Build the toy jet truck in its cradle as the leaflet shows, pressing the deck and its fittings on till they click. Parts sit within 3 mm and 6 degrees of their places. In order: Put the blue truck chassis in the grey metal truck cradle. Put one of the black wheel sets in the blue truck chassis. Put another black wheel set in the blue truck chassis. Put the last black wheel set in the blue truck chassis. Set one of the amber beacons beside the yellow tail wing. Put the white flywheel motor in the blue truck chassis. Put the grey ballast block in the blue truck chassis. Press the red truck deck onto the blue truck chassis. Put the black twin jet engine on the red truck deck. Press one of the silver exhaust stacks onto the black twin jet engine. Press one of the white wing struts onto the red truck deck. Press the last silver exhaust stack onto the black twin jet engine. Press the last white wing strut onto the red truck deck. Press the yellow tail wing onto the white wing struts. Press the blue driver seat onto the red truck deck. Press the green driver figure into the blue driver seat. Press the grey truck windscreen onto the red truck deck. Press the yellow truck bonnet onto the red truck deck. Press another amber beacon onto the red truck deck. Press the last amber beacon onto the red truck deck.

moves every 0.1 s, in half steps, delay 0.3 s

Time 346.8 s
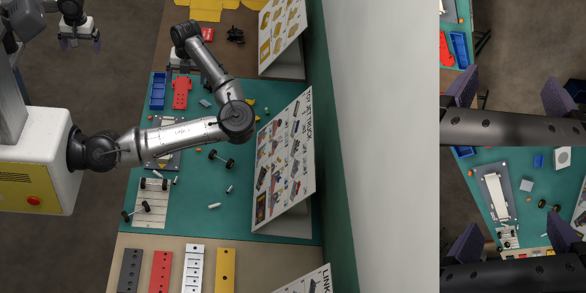C550 R494780554500600500600500493094e531752483 L409767572500600500400500507094e329733564

hold
B500500498
B501500492
B502500484
B503500476
B504500468
B505500460
B506501453
B507501446
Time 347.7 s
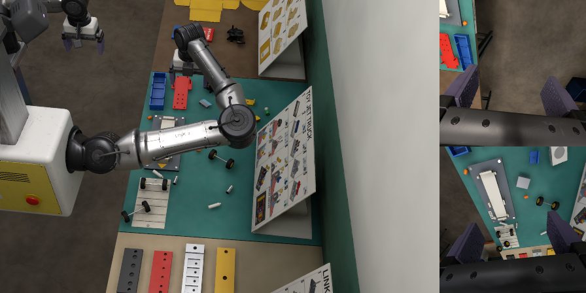C550 R498780550500600500599500489094e532752478 L414767572500600500401500511094e333733567

B508501440
B508501434
B509502428
B510503423
B511504420
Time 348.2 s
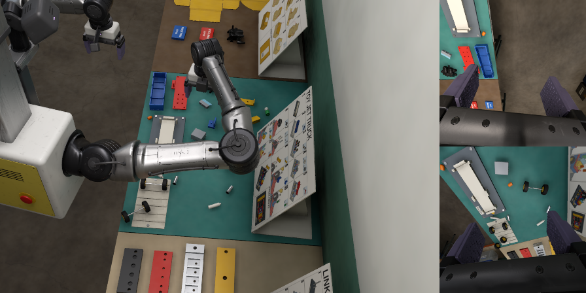C550 R511780532500600500596500472094e532752455 L432767568500600500404500528094e352733577

B512504417
B512505414
B511506412
B511507412
B511508412
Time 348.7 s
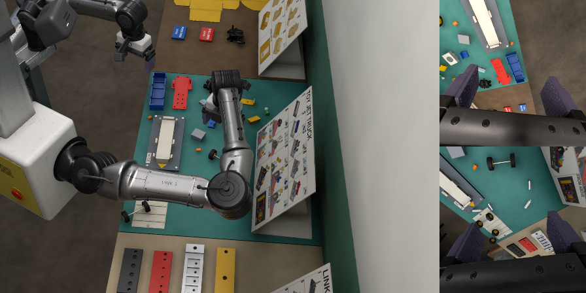C550 R524780500500600500585500447094e524752420 L457767556500600500415500553094e383733586

B510508412
B509508413
B509509415
B508509418
B507509422
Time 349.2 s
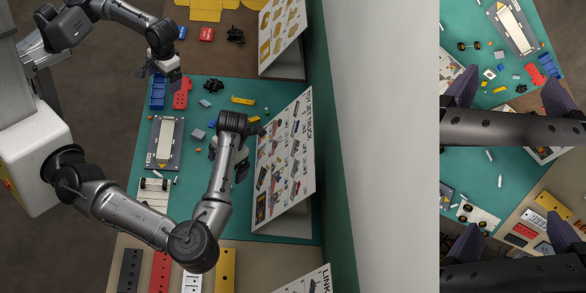C550 R526780461500600500564500423094e500752385 L480767535500600500436500577094e418733587

B505509427
B504508432
B504507437
B504507443
B503506449
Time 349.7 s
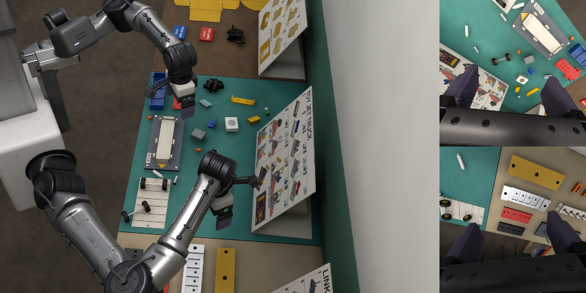C550 R515780426500600500540500408094e469752361 L492766510500600500460500592094e448733578

B502505457
B501504464
B500503472
B500502480
B501501489
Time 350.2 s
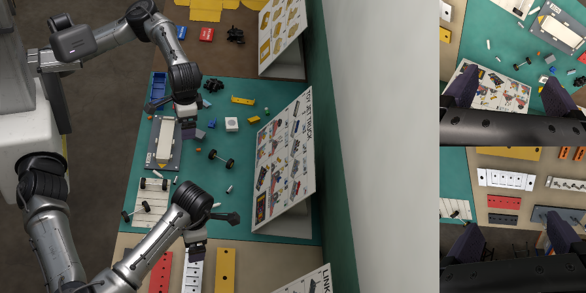C550 R501780405500600500521500402094e443752350 L495767492500600500479500598094e465733567

hold
hold
hold
hold
hold
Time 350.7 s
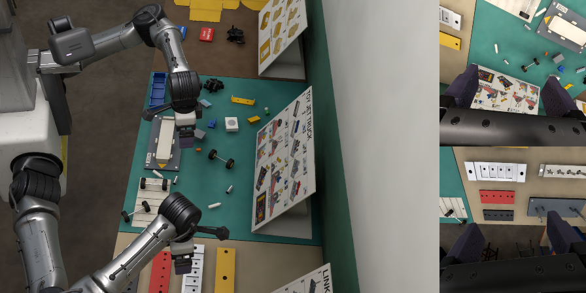C550 R495780399500600500515500401094e434752348 L495767486500600500485500599094e470733562

hold
L495504520500510500474
L490510542500522500500
L485516565500536500500
L482520578500546500500
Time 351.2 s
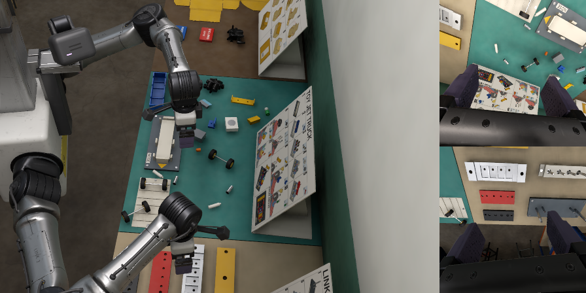C550 R495780399500600500515500401094e434752348 L495767486500600500485500599094e470733563

L478526593500550500500
L475530603501552501500
L474534611501550501500e465534605
L472534612501546501500
L471536614500544500500
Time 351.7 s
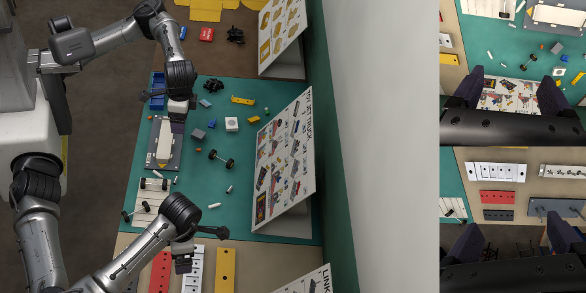C550 R495780399500600500515500401094e434752348 L491771502501600499517500599075e468739580

L471538614500542500500
L474542613501542501500
L474544613501540501500
L474546613501540501500e420538584
L472546612501540501500
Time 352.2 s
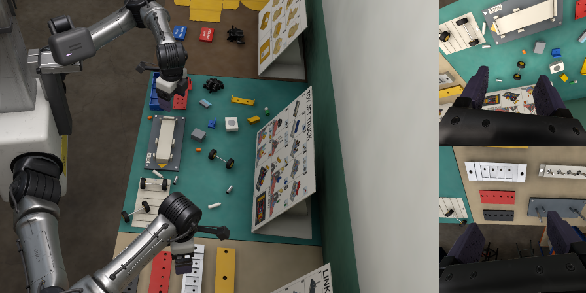C550 R495780399500600500515500401094e434752348 L484780531501600499556500583068e456749607

L472550609500540500500
L474554608500540500500
L475558606500542500500
L475560603503544500500
L476564599503544500500
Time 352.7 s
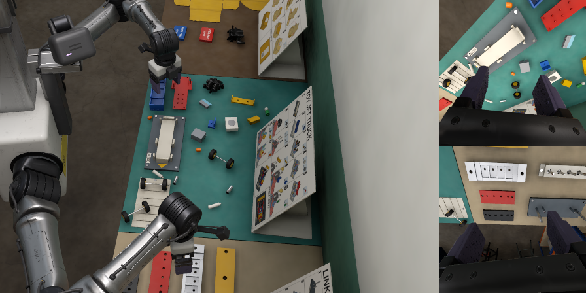C550 R495780399500600500515500401094e434752348 L477792560500600499581500558068e435761628

L477568595500544500500
L479572586500542500500
L482572578500538500500
L487572563501530499500
L489572549501522499500
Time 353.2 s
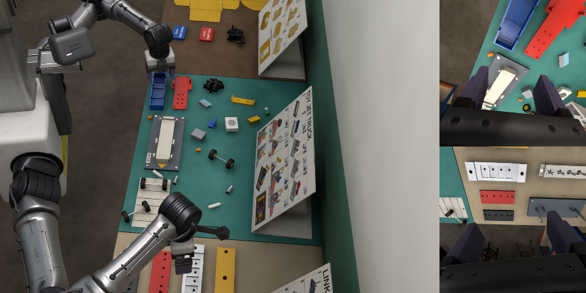C550 R495780399500600500515500401094e434752348 L470808586500600500597500523068e410770640

L491566535500514500500
L494560524
L498550514500502500500
L499540507
L499522501
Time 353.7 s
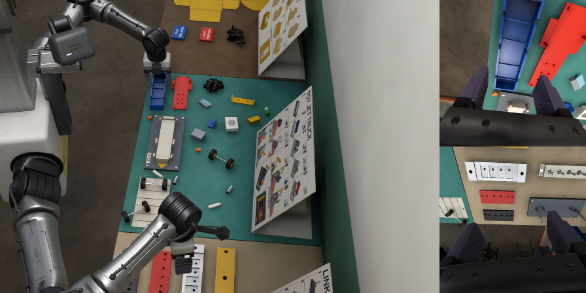C550 R495780399500600500515500401094e434752348 L467825600500600500600500500068e396774643

L500508500
hold
hold
L500518497e506496500
L498536496
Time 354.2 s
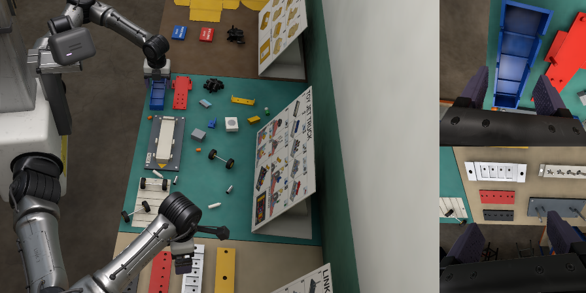C550 R495780399500600500515500401094e434752348 L466835603500600500600500498068e396776643

L500538497
L500528500501500499500
L500516500
hold
hold
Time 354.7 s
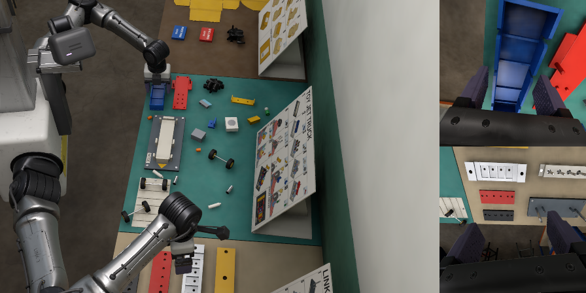C550 R495780399500600500515500401094e434752348 L466841603500600500600500498068e397776643

L500498500500500500472
hold
hold
hold
hold
hold
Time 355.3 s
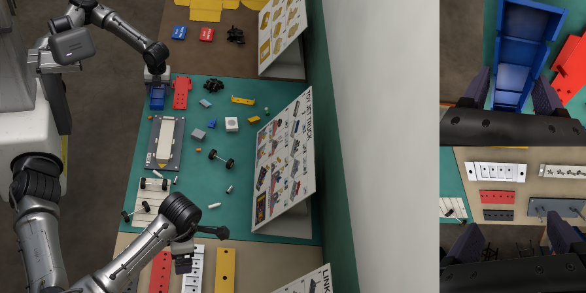C550 R495780399500600500515500401094e434752348 L466842603500600500600500498059e397776643

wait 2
L501480493
L505458480
L509448451500502500500
L514452421
L518458396
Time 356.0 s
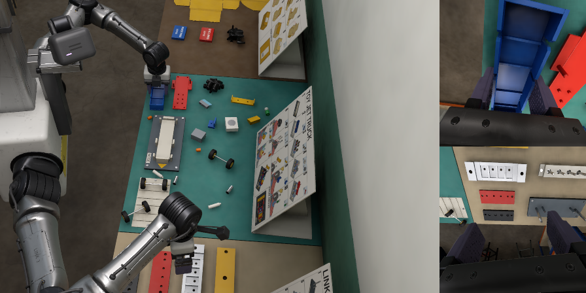C550 R495780399500600500515500401094e434752348 L466841602500600500600500498051e397776643

L520464381499502501500
L520472376499504501500e608502463
L521478374
L520484381500502500500
L518490387500504500500
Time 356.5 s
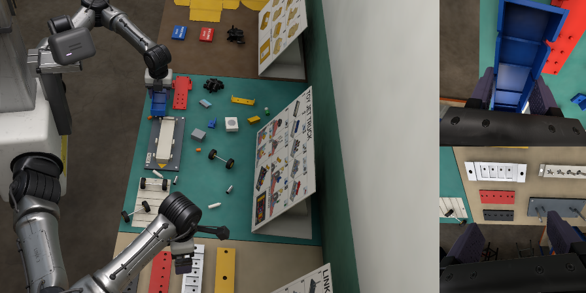C550 R495780399500600500515500401094e434752348 L470829582500600500600500497051e412777639

L516496401
L513504413
L512514430
L508522446e543512461
L504528469500502500500e523514477
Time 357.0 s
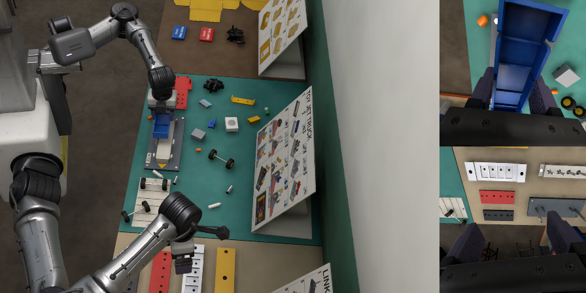C550 R495780399500600500515500401094e434752348 L474826552500600501600500494051e439778625

L502530489e507514493
L500522500e500510497
hold
hold
hold
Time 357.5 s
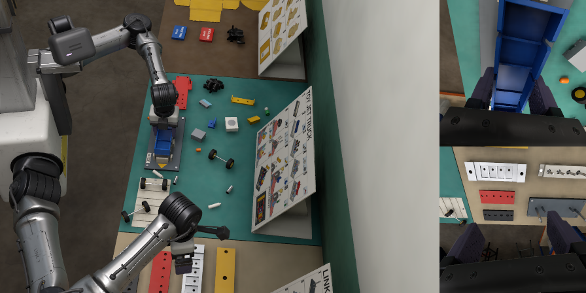C550 R495780399500600500515500401094e434752348 L476831540500600501600500493051e448782617

hold
L500502500
L503504500
L501508499
L500510500
L500512500
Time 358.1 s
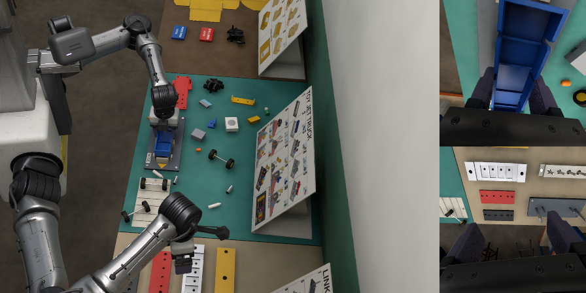C550 R495780399500600500515500401094e434752348 L476833540500600501600500493051e448783617

L500510500
L501510499
L500508500
hold
hold
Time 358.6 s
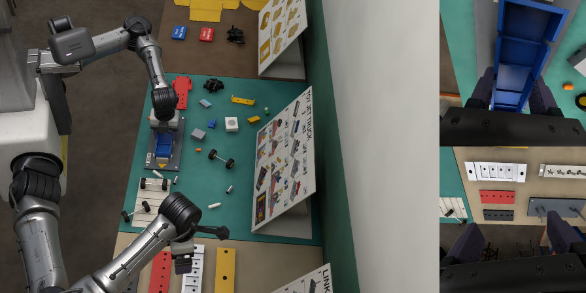C550 R495780399500600500515500401094e434752348 L476835540500600501600500493051e448784616

L500500500500500500510
L500500500500500500506
hold
L500496500
L500474500
L501452496
L499438475
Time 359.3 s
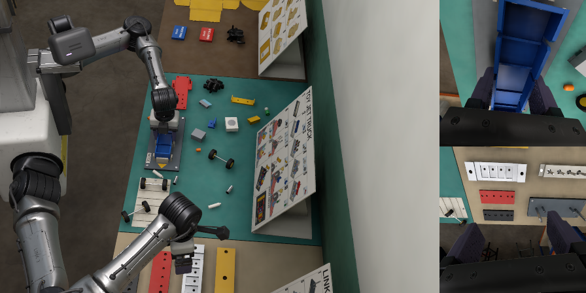C550 R495780399500600500515500401094e434752348 L476836540500600500600500493051e448785617

L493442448500500500537
L486462410
L482488382
L481504374e575504392
L483512383
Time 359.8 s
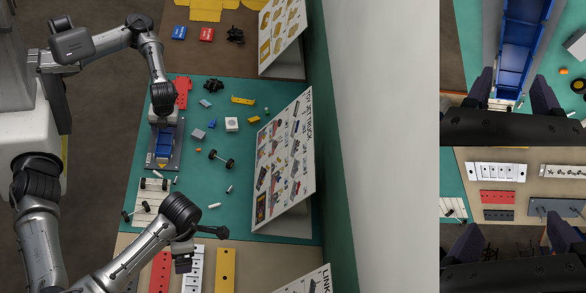C550 R495780399500600500515500401094e434752348 L476825535500600500600500493057e452779613

L484518400
L485520412
L489522426
L491524438
L493526456
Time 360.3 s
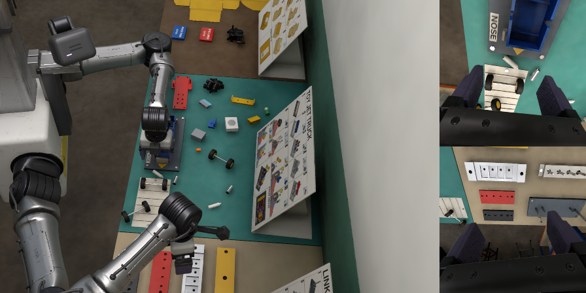C550 R495780399500600500515500401094e434752348 L472825507500600501600500493086e469781588

L494524473
L498516487
hold
hold
hold
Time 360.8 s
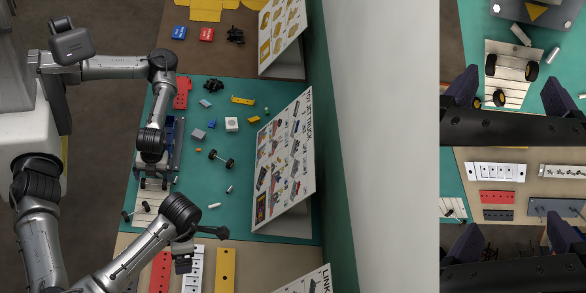C550 R495780399500600500515500401094e434752348 L469831492500600501600500493094e473786574

L500516500
L500534500
L500542500499502501500
L500536500
L500530500
L500522500
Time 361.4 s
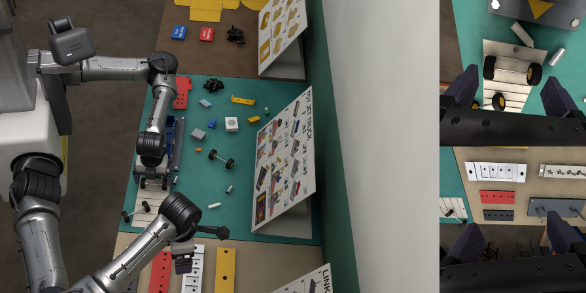C550 R495780399500600500515500401094e434752348 L469835492500600500600500493094e473788573

hold
hold
L500500500
L500500500500500500480
hold
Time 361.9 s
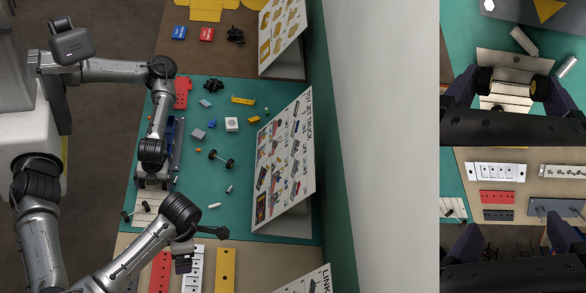C550 R495780399500600500515500401094e434752348 L469842492500600500600500493094e472792573

hold
hold
hold
hold
hold
hold
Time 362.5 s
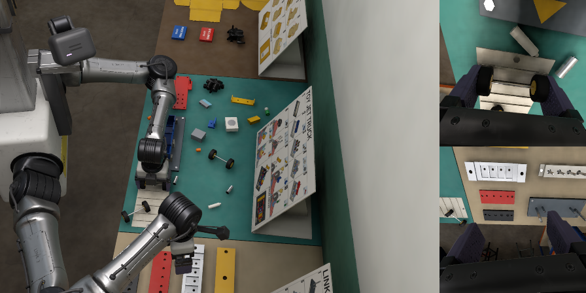C550 R495780399500600500515500401094e434752348 L469842492500600500600500493085e472792573

L502480507
L504458517
L509440541
L512436564
L514436587500498500500
L516442600
L519452602
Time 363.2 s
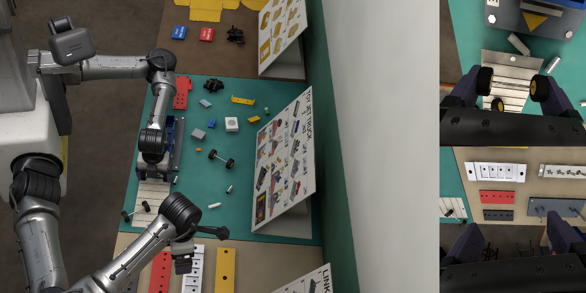C550 R495780399500600500515500401094e434752348 L470833497500600499600500492085e472788577

L517464595
L515490580e457482569
L511516560
L506540532
L502550510
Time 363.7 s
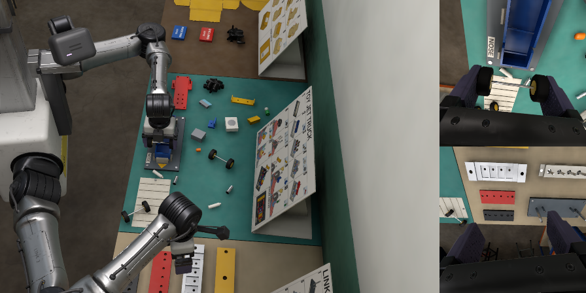C550 R495780399500600500515500401094e434752348 L474821521500600499600500493085e462779600

L500548500
L500536500
L500520500
hold
hold
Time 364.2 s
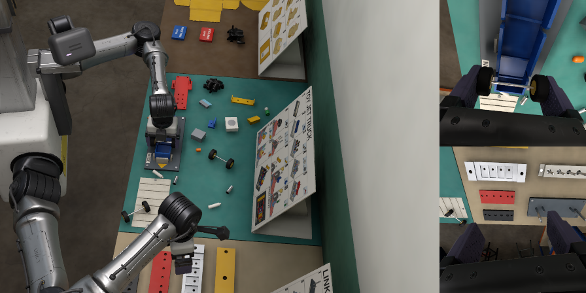C550 R495780399500600500515500401094e434752348 L475831527500600500600500493085e457783607

L500500500
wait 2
L501502501
L501506501
L500510500
L500510500
L500510500
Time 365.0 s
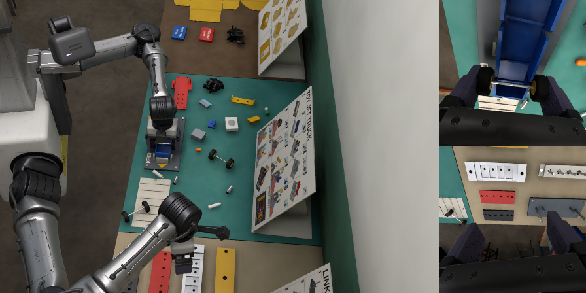C550 R495780399500600500515500401094e434752348 L475833527500600500600500493085e457784607

L500510500
L500510500
L500510500
L500512500
L500512500
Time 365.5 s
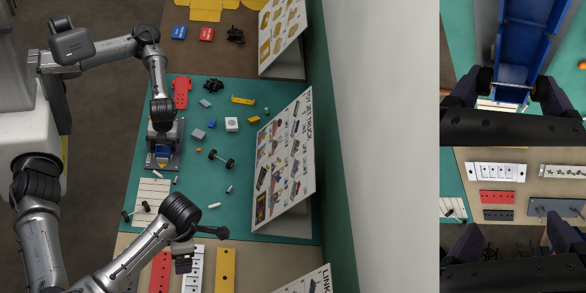C550 R495780399500600500515500401094e434752348 L476835528500600500600500493085e456786607

L500510500
L500510500
L500510500
hold
hold
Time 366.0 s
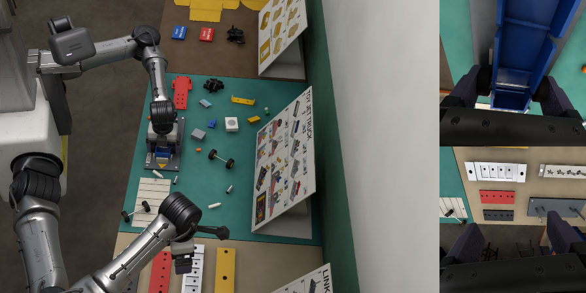C550 R495780399500600500515500401094e434752348 L476838528500600500600500493085e456787607

hold
L500500500500500500510
hold
hold
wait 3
L500488500
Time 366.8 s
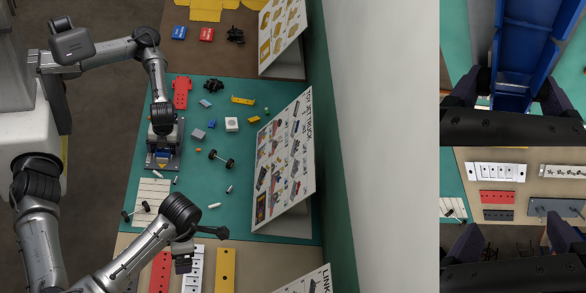C550 R495780399500600500515500401094e434752348 L476839528500600500600500493089e456788607

L500466500
L503438500
L508418500500502500500
L534424495500512500500
L573454487500528500500
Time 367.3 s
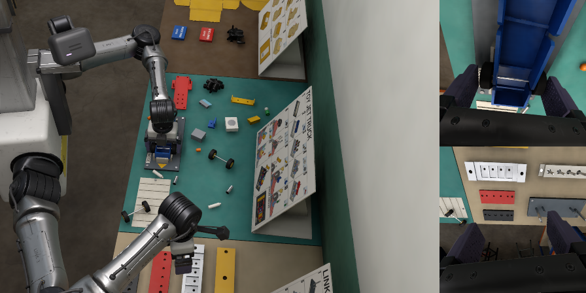C550 R495780399500600500515500401094e434752348 L476835527500600500600500493094e456786607

L605486481500536500500e532480459
L618502479500534500500e535488448
L616512481501530499500e534494447
L609518482501528499500
L597522484500526497500
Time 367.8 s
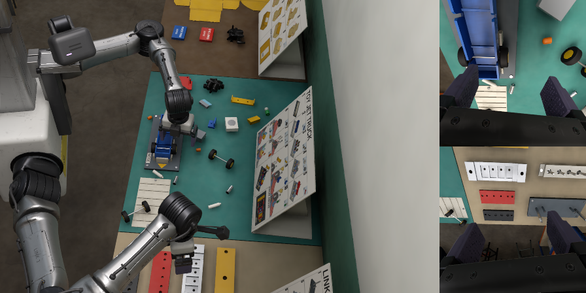C550 R495780399500600500515500401094e434752348 L492822525499600499597500475094e461778603

L584524487500524497500
L572526489501522499500
L559526491501520499500
L546528493499516499500
L534530495
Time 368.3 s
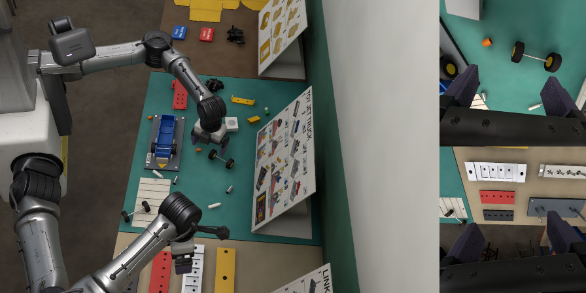C550 R495780399500600500515500401094e434752348 L517827521500600500588500453094e469778589

L518524498501504499500
L507512498
hold
hold
hold
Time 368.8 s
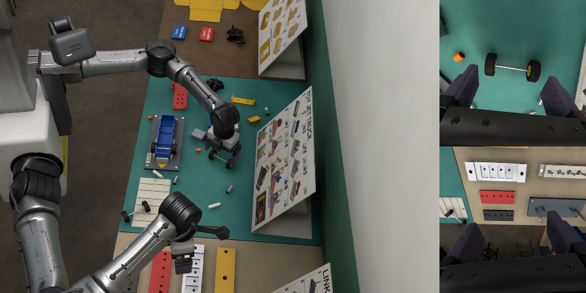C550 R495780399500600500515500401094e434752348 L526833520500600500583500445094e472781581

L499516501
L499532501
L499540501
L500536500
L500530500
L500520500
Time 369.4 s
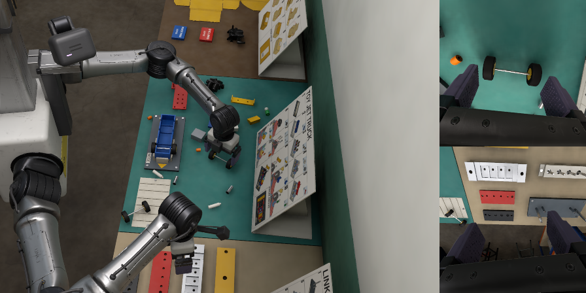C550 R495780399500600500515500401094e434752348 L526836520500600500583500445094e471783581

L500510500
L500504500
hold
L500500500499500501480
hold
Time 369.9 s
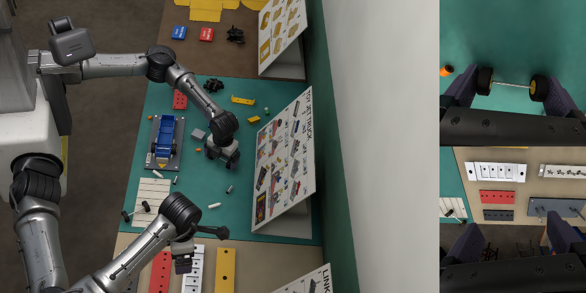C550 R495780399500600500515500401094e434752348 L526843520500600500583500445094e471787580

L500500500500500500500
hold
hold
hold
hold
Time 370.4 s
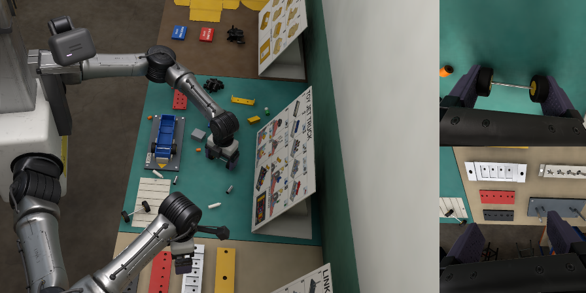C550 R495780399500600500515500401094e434752348 L526843520500600500583500444086e471787580

hold
L495476503500498500500e499480510
L485454508500494500500
L463438521500484500500
L438442533500476500500
L412444545500472500500
L398448551499470501500
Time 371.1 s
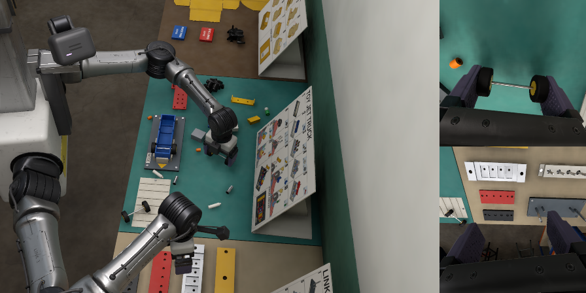C550 R495780399500600500515500401094e434752348 L524837521500600500585500447085e471784582

L391454556499470501500e447474592
L390462557500470503500
L393472554500470503500
L399482550500470503500
L412498545500474503500
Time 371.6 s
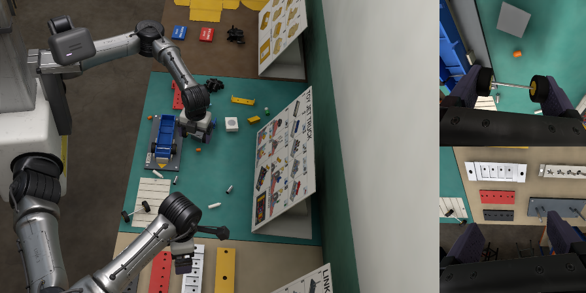C550 R495780399500600500515500401094e434752348 L500824533501600500595498470085e461778602

L427516537501478501500
L456538522501486501500
L482554508
L497554500
L501542499
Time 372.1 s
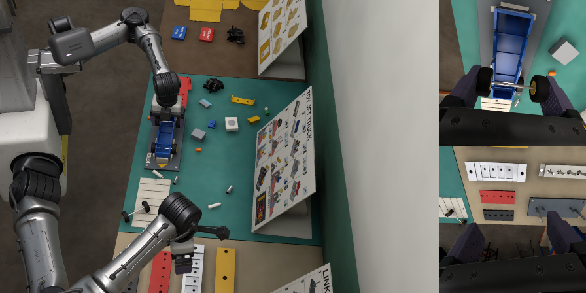C550 R495780399500600500515500401094e434752348 L478822544501600500600499492085e447777619

L501522501
hold
L500500500
hold
hold
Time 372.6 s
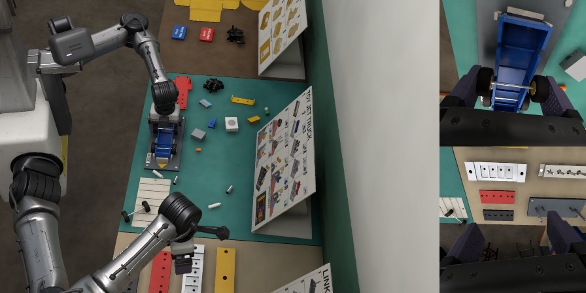C550 R495780399500600500515500401094e434752348 L477833544500600500600500493085e445783620

L499502501
L499504504
L499506504499500501500
L500508503
L500510500
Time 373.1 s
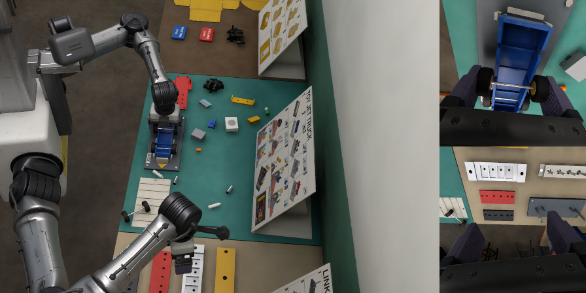C550 R495780399500600500515500401094e434752348 L477833544500600500600500493085e445783620

L501510499
L501510499
L500510500
L499512501
L499512501
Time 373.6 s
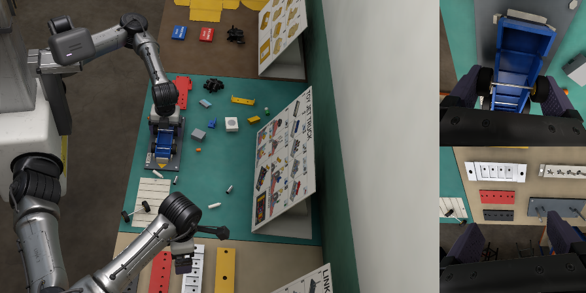C550 R495780399500600500515500401094e434752348 L477835545500600500600500493085e445784620

L500510500
L500510500
L500510500
L500510500
hold
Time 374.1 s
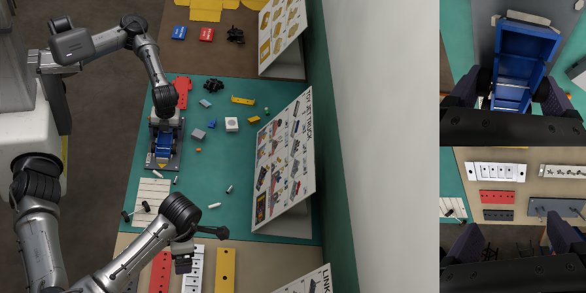C550 R495780399500600500515500401094e434752348 L477838545500600500600500493085e444785620

hold
L500502500
hold
L500502500500500500510
hold
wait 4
